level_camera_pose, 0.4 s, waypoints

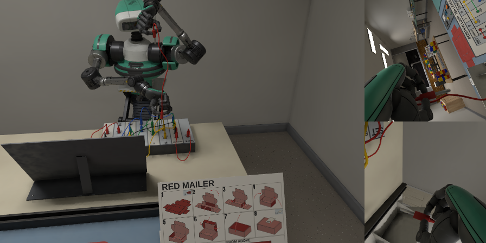R -86 657 1268, 17 46 -87, 98 5 22, 2, tips 18 33 106, 19 57 107, 6 43 73, -10 40 65, -21 39 58. L -111 299 1293, 55 44 -71, 79 0 62, 3, tips 16 -34 107, 19 -57 109, 7 -46 63, -10 -43 55, -22 -42 51. Base. Camera 924, 0 48 88, 100 0 0
R478664567517546413598505522002t500500500i500500500m500500500r500500500l500500500 L472575573555544429579500562003t500500500i500500500m500500500r500500500l500500500 B500500500

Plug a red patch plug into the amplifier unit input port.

R477664567517546413598505521000t500506498i501493497m500500495r500500496l501500497 L468582573548544424584501554000t500493497i501507496
